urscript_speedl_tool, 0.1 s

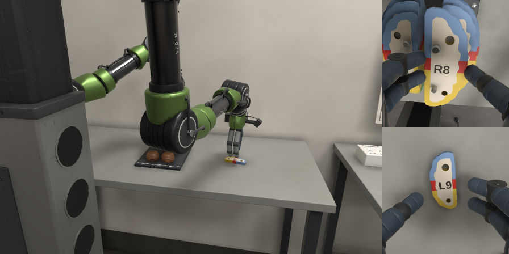R 164 403 937, -1 100 -1, -39 -1 -92, 46, tips 0 -32 145, 12 32 146, -12 31 146. L -74 275 995, -2 100 0, 98 2 -22, 40, tips 0 29 145, 12 -28 147, -12 -28 147. Base. Camera 452, 0 32 95, 100 0 0

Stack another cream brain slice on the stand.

speedl(in_tool([0.000, 0.000, 0.000, 0.00, 0.00, 0.00]), a=5) # right
rq_move(160) # right
set_thumb([0.000, 0.000, 0.000]) # right
set_index([0.000, 0.000, 0.000]) # right
set_middle([0.000, 0.000, 0.000]) # right
speedl(in_tool([-0.001, 0.002, 0.019, 0.00, 0.00, 0.00]), a=5) # left
rq_move(205) # left
set_thumb([0.000, 0.000, 0.000]) # left
set_index([0.000, 0.000, 0.000]) # left
set_middle([0.000, 0.000, 0.000]) # left
set_base([0.000, 0.000, 0.00])
